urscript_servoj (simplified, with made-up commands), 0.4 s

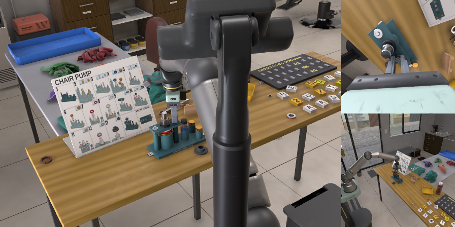R joints 13 43 -3 69 2 68 -76, 653 -165 117, 0 0 -100, 87 -50 0, 13. Torso joints 506. Base. Camera -425 437 861, 76 -41 -51, -51 -86 -6
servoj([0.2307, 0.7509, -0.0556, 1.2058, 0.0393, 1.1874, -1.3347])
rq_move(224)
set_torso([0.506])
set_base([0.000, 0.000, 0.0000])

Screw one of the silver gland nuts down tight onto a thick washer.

servoj([0.1367, 0.7560, -0.2213, 1.2127, 0.1634, 1.1908, -0.5970])
rq_move(254)
set_base([0.000, 0.000, -0.0001])
